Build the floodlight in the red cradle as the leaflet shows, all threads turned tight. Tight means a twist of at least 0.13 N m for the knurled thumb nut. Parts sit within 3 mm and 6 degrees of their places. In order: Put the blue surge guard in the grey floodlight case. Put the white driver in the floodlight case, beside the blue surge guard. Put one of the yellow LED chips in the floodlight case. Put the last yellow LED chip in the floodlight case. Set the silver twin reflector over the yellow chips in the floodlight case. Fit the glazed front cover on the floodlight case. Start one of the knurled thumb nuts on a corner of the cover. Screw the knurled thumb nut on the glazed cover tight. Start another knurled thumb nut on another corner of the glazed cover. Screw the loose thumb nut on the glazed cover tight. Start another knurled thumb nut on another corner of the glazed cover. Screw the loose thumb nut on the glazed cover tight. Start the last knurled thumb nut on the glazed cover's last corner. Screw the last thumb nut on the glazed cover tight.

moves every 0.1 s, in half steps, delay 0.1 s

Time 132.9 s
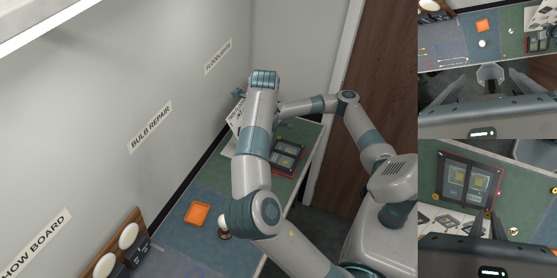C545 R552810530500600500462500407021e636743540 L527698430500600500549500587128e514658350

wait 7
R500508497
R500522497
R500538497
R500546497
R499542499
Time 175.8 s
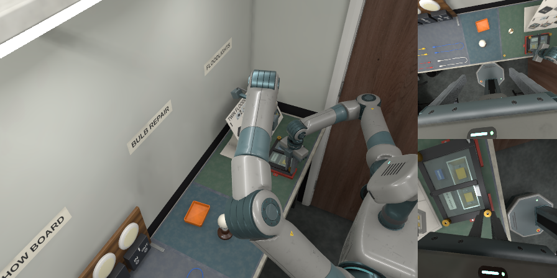C545 R578822514500600500562500422025e659748538 L526698430500600500549500587128e514658350

R500498497
R500498497500496500500
R503498500500470500500
R506496503500438500500
R507496501500402500500
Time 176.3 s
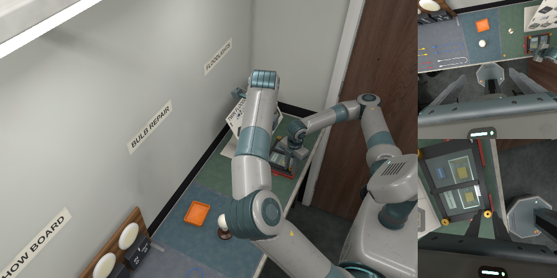C545 R579822514500600500572500430030e660748538 L526698430500600500549500587128e514658350

R506496500501374501500
R504498499501356501500
R501498499500348500500e499494501
R501498499500344500500
R500498497500344500500
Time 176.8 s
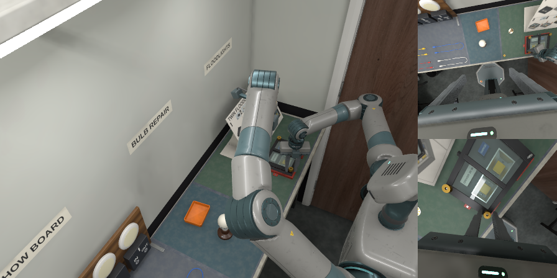C545 R579822514500600500599500516030e661747538 L527698430500600500549500587128e514659350

R500498497500344500500
R500498497500344500500
R501498499500344500500
R501498499500344500500e499496501
R501498499501344501500
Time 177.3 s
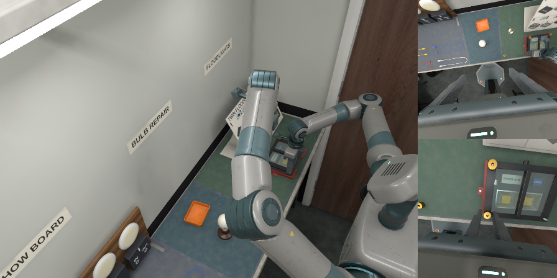C545 R579822514500600499544501590030e661747538 L527698430500600500549500587128e514659350

R500498497501344501500
R500498497501344501500
R500498497501344501500
R500496497500344500500e496498501
R501496499501344499500
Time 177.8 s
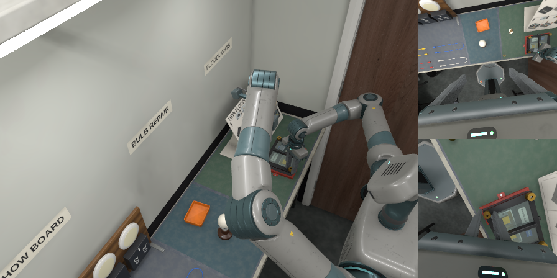C545 R579822514500600500443500582030e661747538 L527698430500600500549500587128e514658350

R500496497503344500500
R500498497501342501500
R500498497500342500500e496494501
R501498499500344500500
R501498499500344500500
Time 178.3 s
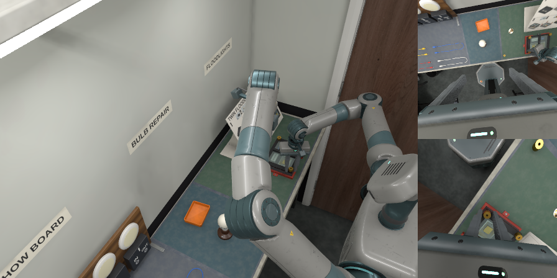C545 R579822514500600500401500490030e660746538 L527698430500600500549500587128e514658350

R501498496500344500500
R500498497500344500500
R500498497500344500500
R501498499500346500500
R501498499500370500500e499494501
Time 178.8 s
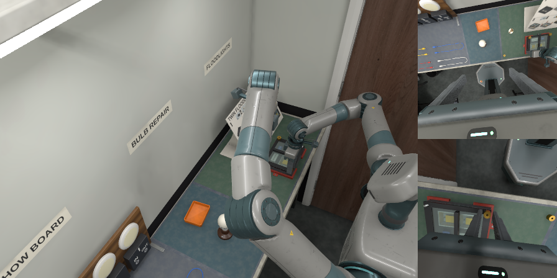C545 R579822514500600500460500408030e660746538 L527698430500600500549500587128e514658350

R501498499500402500485
R500496497500440500500
hold
hold
R500496497499498501500
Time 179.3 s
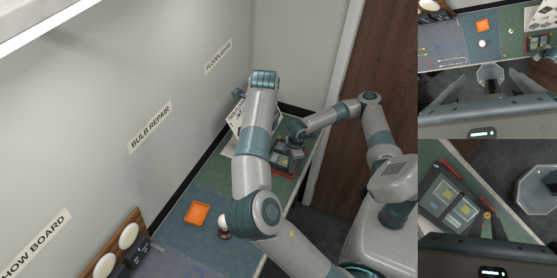C545 R579822514501600500514500401021e660745538 L527698430500600500549500587128e514658350

R500496497501524501492
R500496497501554501500
R500496497500592500500
R500496497500622500500
R500496497500642500500
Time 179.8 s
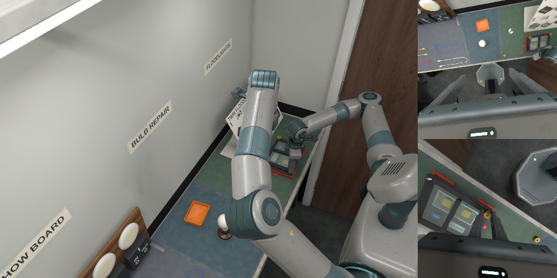C545 R579822515500600500483500401020e660745538 L527698430500600500549500587128e514658350

R500496497500650500500
R500496497500654500500e501496501
R500496497500656500500
R500496497500656500500
R500496497500656500500
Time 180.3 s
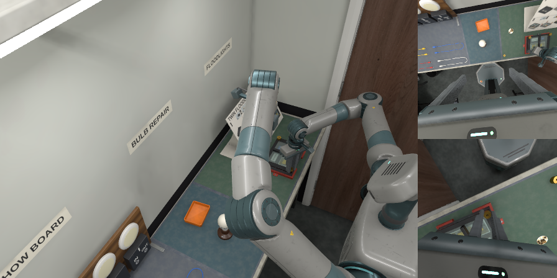C545 R579822515500600500407500463020e660746538 L527698430500600500549500587128e514658350

R500496497500656500500
R500496497500656500500
R500496497500656500500
R500496497500656500500e494502500
R500496497500656500500
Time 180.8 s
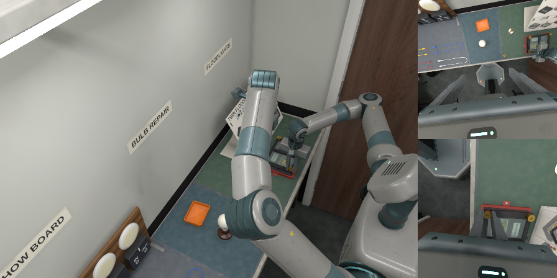C545 R579822515500600500422500563020e661746538 L527698430500600500549500587128e514658350

R500496497500656500500
R500496497500656500500
R500496497500656500500e494502500
R500496497500656500500
R500496497500656500500
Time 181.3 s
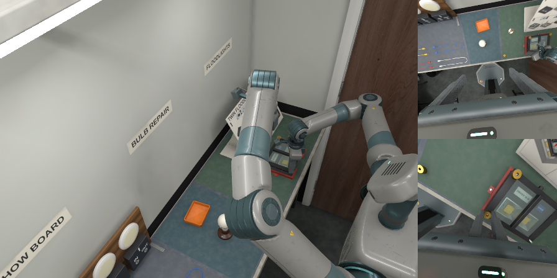C545 R579822514500600500517500599020e661747538 L527698430500600500549500587128e514658350

R500496497500656500500
R500496497500656500500e499498501
R500496497500656500500
R500496497500656500500
R500496497500658500500
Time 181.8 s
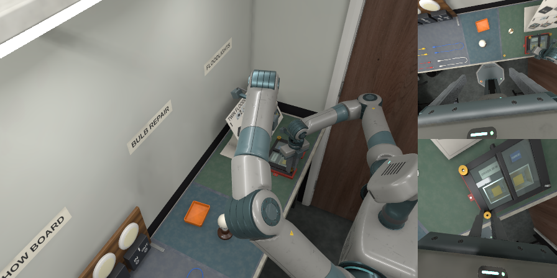C545 R579822514500600500594500534020e661747538 L526698430500600500549500587128e514658350

R500496497500656500500
R500496497500656500500
R500496497500636500500
R500496497500606500500e499496501
R500496497500568500500
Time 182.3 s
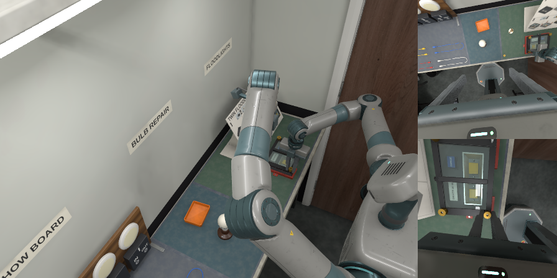C545 R579822514500600500574500433020e660748538 L527698430500600500549500587128e514658350

hold
hold
hold
hold
hold
hold
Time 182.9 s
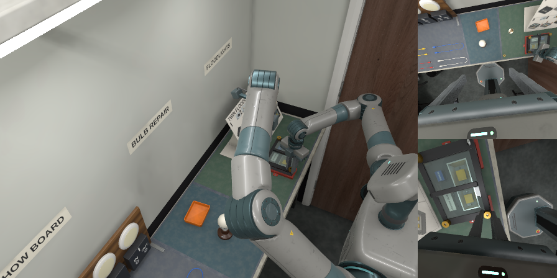C545 R579822514500600500563500422020e660747538 L526698430500600500549500587128e514658350

hold
hold
R501494499
hold
hold
R501494499500500500510
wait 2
R500500497
R500500497500494500500
R500498497500468500500
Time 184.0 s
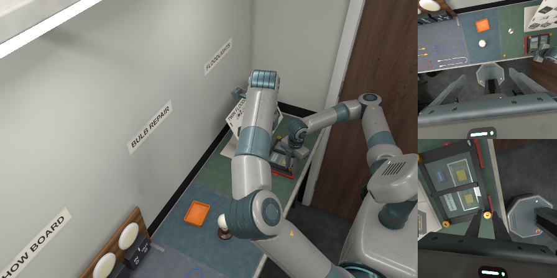C545 R579822515500600500563500422030e660747538 L527698430500600500549500587128e514658350

R501496496500434500500
R501496496500398500500
R501498496500370500500
R501498499500356500500
R501498499500348500500
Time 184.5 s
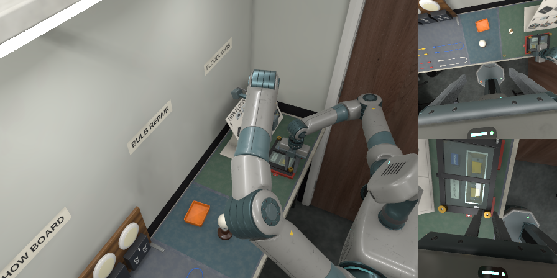C545 R579822514500600500591500458030e660747538 L527698430500600500549500587128e514658350

R501498499500346500500e499494501
R500498497500344500500
R500498497500344500500
R500496497500344500500
R501498499500344500500
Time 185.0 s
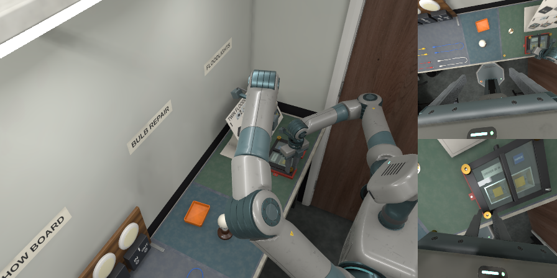C545 R579822514500600500582500557030e661747538 L526698430500600500549500587128e514659350

R501498499500344500500
R501498499500344500500e499494501
R500498497500344500500
R500496497501342501500
R500496497501342501500
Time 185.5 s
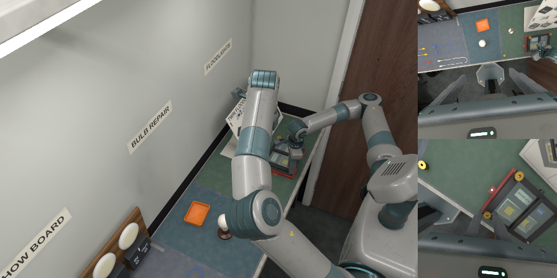C545 R579822515500600500490500599030e661746538 L527698430500600500549500587128e514658350

R501498496501344501500
R503498497500344500500
R501498499500344500500
R501498499500344500500e499494501
R500498497500344500500
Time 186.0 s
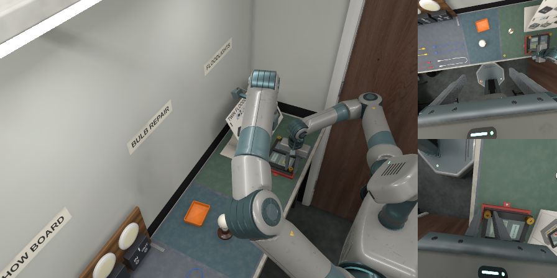C545 R579822514500600500404500529030e661746538 L527698430500600500549500587128e514659350

R500496497501344501500
R500496497501344501500
R500496497501344501500
R500498497500344500500
R500498497500344500500e496494501
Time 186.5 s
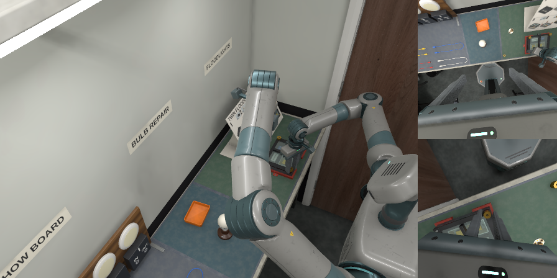C545 R579822514500600500428500431030e661746538 L527698430500600500549500587128e514659350

R501498499500346500500
R501498499500372500500
R501498499500406500485
R500498497500444500500
hold
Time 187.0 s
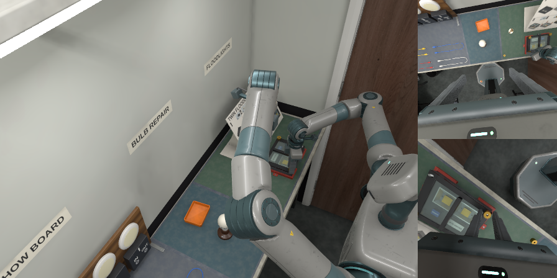C545 R579822515500600500508500400021e660745538 L527698430500600500549500587128e514658350

R500498497
R500498497500500500500
R500498497500526500492
R500498497500558500500
R500498497500596500500
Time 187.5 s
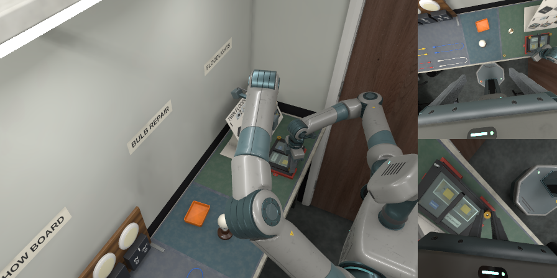C545 R579822515500600500512500401021e660745538 L527698430500600500549500587128e514658350

R500498497500624500500
R500498497500642500500
R500498497500652500500e499496501
R500498497500656500500
R500498497500656500500
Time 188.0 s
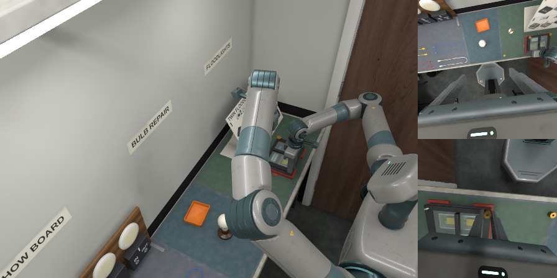C545 R579822514500600500438500422021e660746538 L527698430500600500549500587128e514658350

R500498497500656500500
R500498497500656500500
R500498497500656500500
R500498497500656500500
R500498497500656500500
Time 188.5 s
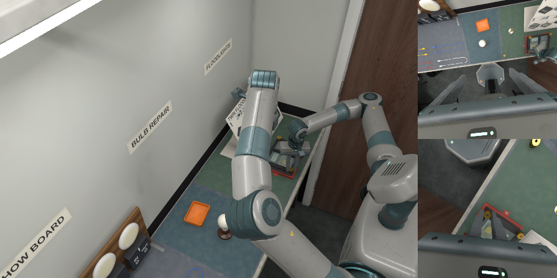C545 R579822514500600500401500516021e661746538 L527698430500600500549500587128e514659350

R500498497500656500500e499496501
R500498497500656500500
R500498497500656500500
R500498497500658500500
R500498497500658500500
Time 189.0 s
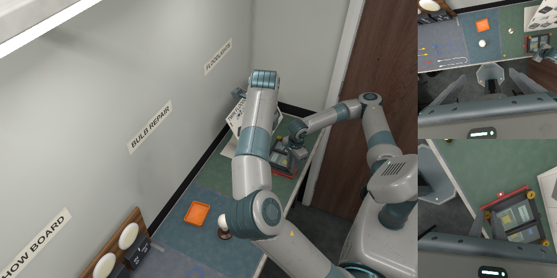C545 R579822514500600500476500597021e661746538 L527698430500600500549500587128e514659350

R500498497500656500500
R500498497500656500500
R500498497500656500500
R500498497500656500500e499496501
R500498497500656500500
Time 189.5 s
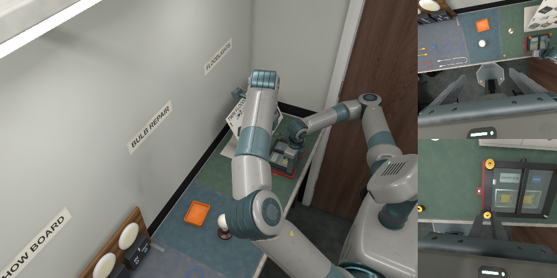C545 R579822515500600500566500575021e660747538 L527698430500600500549500587128e514659350

R500498497500656500500
R500498497500656500500
R500498497500658500500
R500498497500656500500
R500498497500634500500
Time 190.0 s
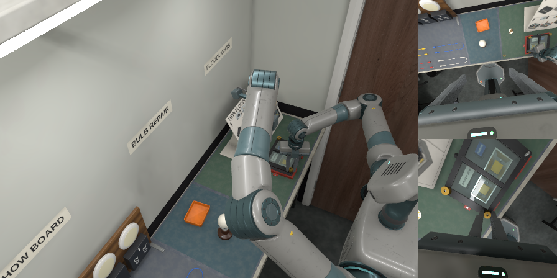C545 R579822515500600500598500479021e660747538 L527698430500600500549500587128e514658350

R500498497500602500500
R500498497500564500500
hold
hold
hold
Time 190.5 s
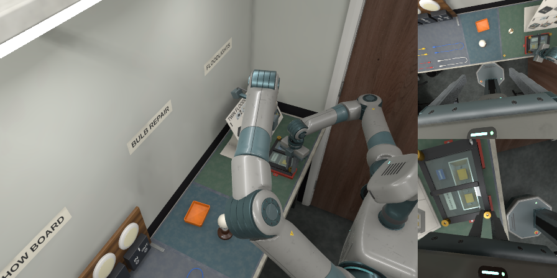C545 R579822514500600500564500423021e660748538 L527698430500600500549500587128e514658350

hold
hold
R500496497500500500510
R501496499500496500509
R501496499500472500500
R501498499500442500500
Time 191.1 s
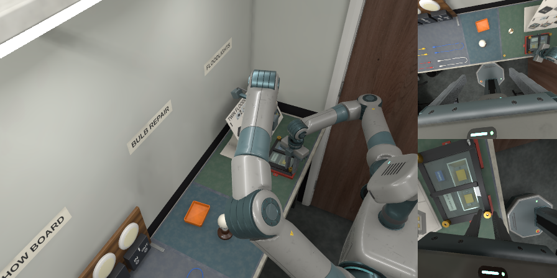C545 R579822514500600500564500423030e661748538 L526698430500600500549500587128e514658350

R501498496500406500500e499494501
R500498497500380500500
R500498497500362500500
R500498497500354500500
R500498497500350500500
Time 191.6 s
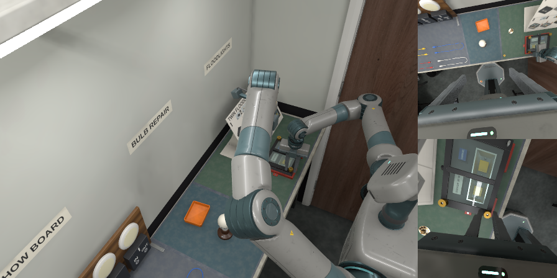C545 R579822514500600500596500472030e660747538 L527698430500600500549500587128e514658350

R501498499500348500500
R501498499500348500500e499494501
R501498499500348500500
R500498497500350500500
R501498496500350500500
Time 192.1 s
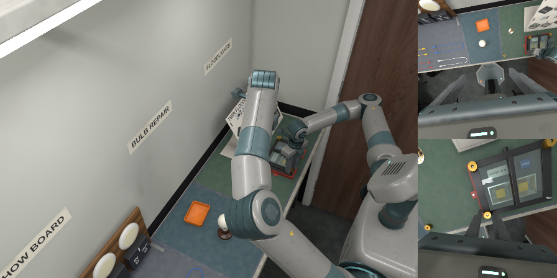C545 R579822515500600500574500568030e660747538 L527698430500600500549500587128e514658350

R501498496500348500500
R503498497500348500500
R501496499501348501500
R501496499501348501500e497494500
R500498497501348501500
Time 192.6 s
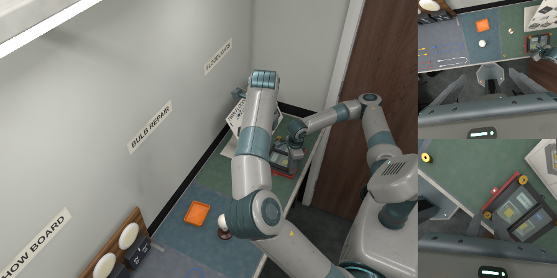C545 R579822514500600500470500595030e661747538 L527698430500600500549500587128e514658350

R500498497500354500500
R500498497500382500500
R500498497500414500483
R501498499500450500500
hold
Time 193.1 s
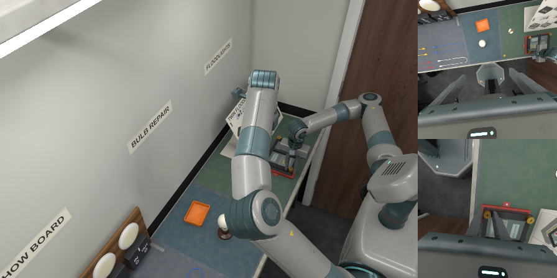C545 R579822514500600500411500546021e661746538 L526698430500600500549500587128e514658350

hold
R501498499500502500500
R501498499500528500500
R501498499500558500500
R501498499500596500500
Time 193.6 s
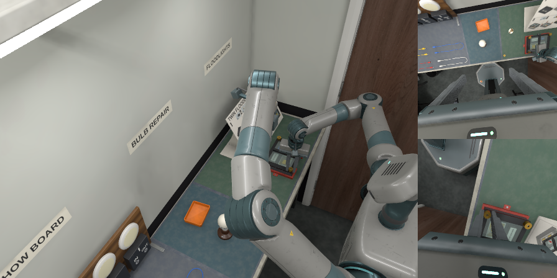C545 R579822514500600500409500542021e661746538 L526698430500600500549500587128e514658350

R501498499500624500500e494498500
R501498499501642499500
R501498499501650499500
R501498499500654500500
R501498499500656500500
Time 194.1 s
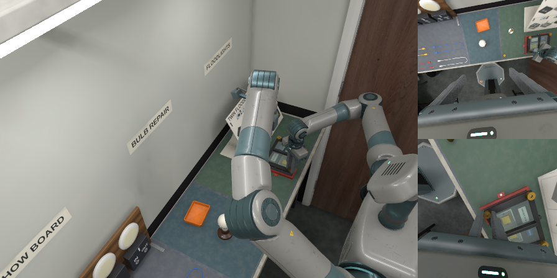C545 R579822514500600500463500593021e661746538 L526698430500600500549500587128e514658350

R503498497500656500500
R503498497500654500500e497502500
R501496496500654500500
R501496496500650500500
R501496496500622500500
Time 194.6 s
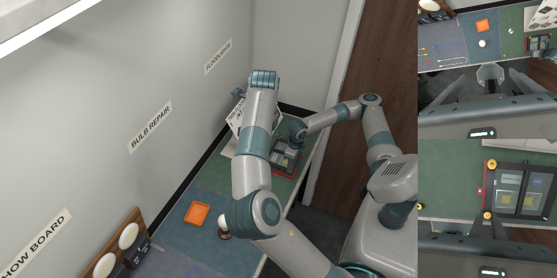C545 R579822515500600500570500571021e661747538 L526698430500600500549500587128e514658350

R501496496500590500500
R501496496500568500500
R500496497500556500500
R500496500500540500490
hold
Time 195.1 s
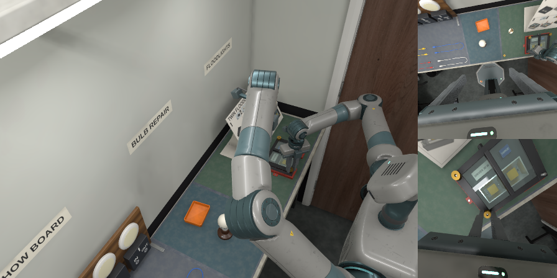C545 R579822514500600500597500523021e661748538 L527698429500600500549500587128e514658350

hold
hold
hold
hold
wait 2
R500496497500502500511
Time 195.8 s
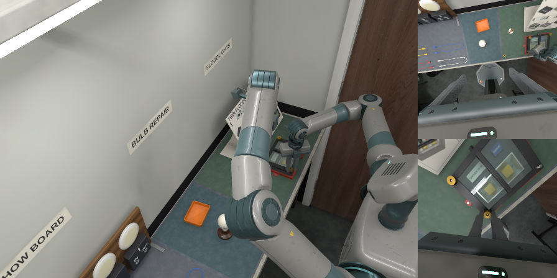C545 R579822514500600500599500514020e661748538 L527698430500600500549500587128e514658350

hold
R500496497
hold
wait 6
R501484499e501490501
R499466496500496500500e493484501
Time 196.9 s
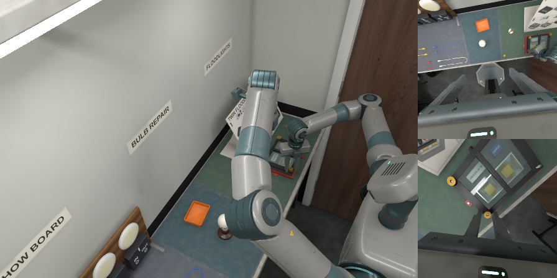C545 R579822514500600500599500513031e661748538 L527698430500600500549500587128e514658350

R492442480500476500500
R482430462500452500508
R469444441500426500500
R461464424500406500500
R455484415500394500500
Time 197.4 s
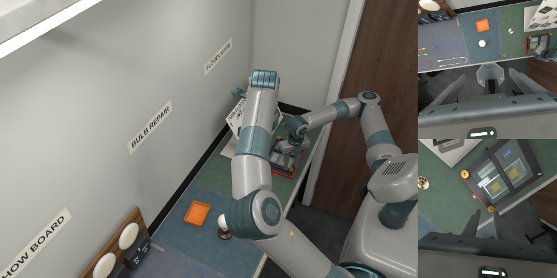C545 R577813510500600500594500533039e657745539 L527698430500600500549500587128e514658350

R454492411500388500500
R454496408500386500500e401506505
R454498408500386500500
R454498408500386500500
R454498408500386500500
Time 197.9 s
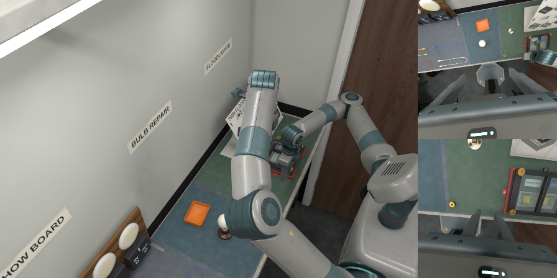C545 R567811492500600500540500592039e634747540 L526698430500600500549500587128e514658350

R454498408500386500500
R455498409500386500500
R452500409499386501500
R455506412499388501500e391506470
R461532424499404501500
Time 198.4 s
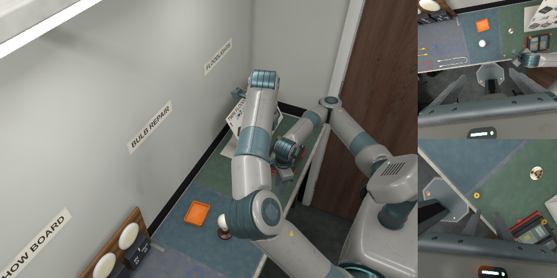C545 R558811476500600500471500596039e616749537 L526698430500600500549500587128e514658350

R469556438500422500500
R482566459500452500500
R492560477501474501500
R497544489
R500528494
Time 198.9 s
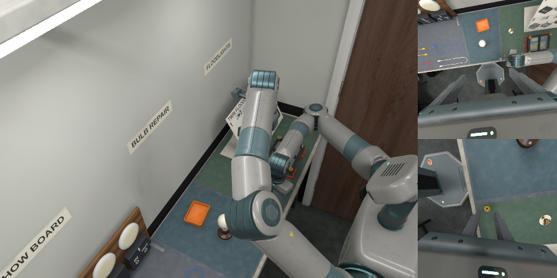C545 R552820465501600500429500570039e603754532 L526698430500600500549500587128e515659350

R500514497
R501506499
R501502499
hold
hold
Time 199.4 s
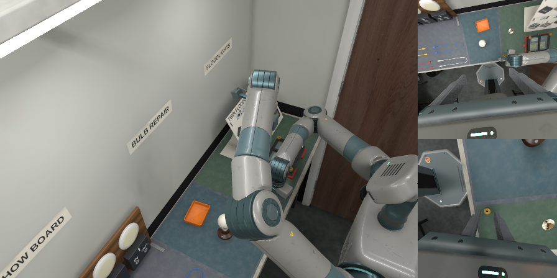C545 R552824464500600500428500569039e603757532 L527698430500600500549500587128e515659350

hold
R500510497
R501522496
R501532496
R501536496
R500528497
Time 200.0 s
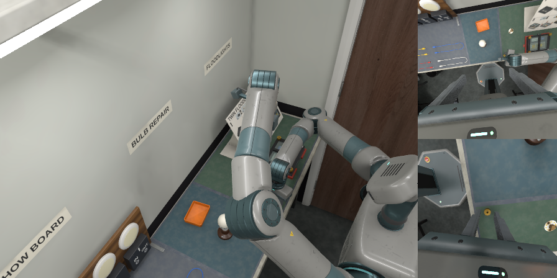C545 R552827464500600500428500569039e603758532 L526698430500600500549500587128e515659350

R500520497
R500510497
R500506497
hold
hold
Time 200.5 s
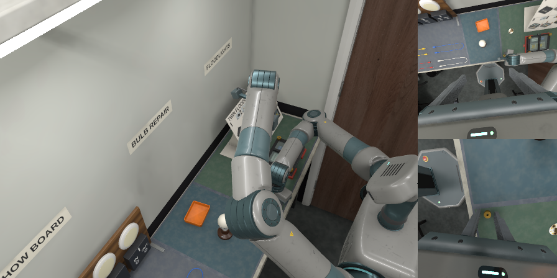C545 R552831464500600500428500569039e603761531 L526698430500600500549500587128e515659350

hold
R501498499500500500476
hold
hold
hold
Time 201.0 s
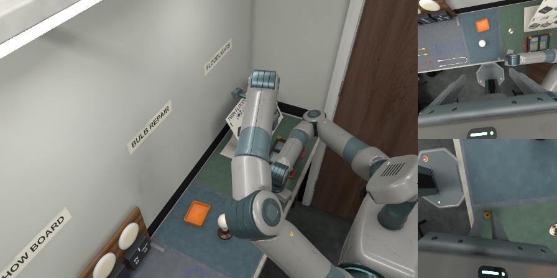C545 R552832464500600500428500569021e603761531 L526698430500600500549500587128e515659350

hold
R500498497500500500492
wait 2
R500482497
R501460499
R501418499
R506388503500498500500
R521380533500482500500
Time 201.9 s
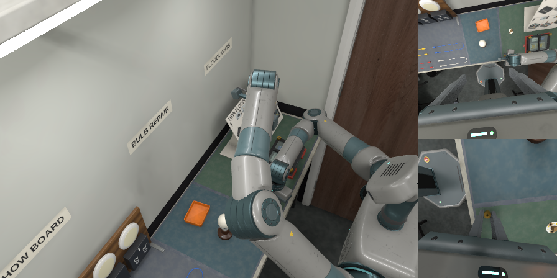C545 R552825464500600500428500569020e603756532 L526698430500600500549500587128e515659350

R542394571500462500500
R563428612500442500500
R579462639500430500500e675460537
R586484652501422499500
R589494657501418499500
